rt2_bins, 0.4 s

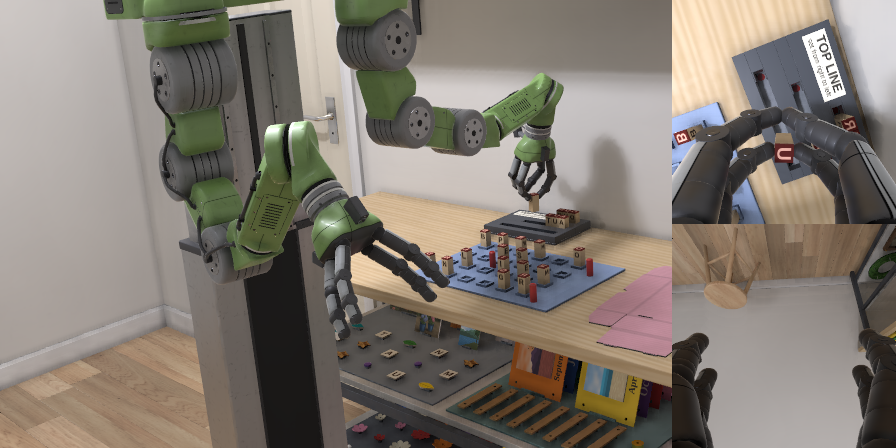R 566 -238 1083, 71 0 -71, 0 100 0, 126, tips 18 -74 147, 18 74 147, -18 74 147, -18 -74 147. L -23 732 915, -27 8 -96, 31 95 -1, 0, tips 18 4 146, 18 -9 146, -18 -15 146, -18 16 147. Base. Camera 1406 -957 1518, -76 58 -28, 63 77 -10

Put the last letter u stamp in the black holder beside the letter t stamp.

0 128 128 128 128 128 128 0 128 128 128 128 128 128 128 128 128 128 128 128 120 153 116 128 128 191 255 128 128 128 128 128 128 128 128 128 128 128 128 128 128 128
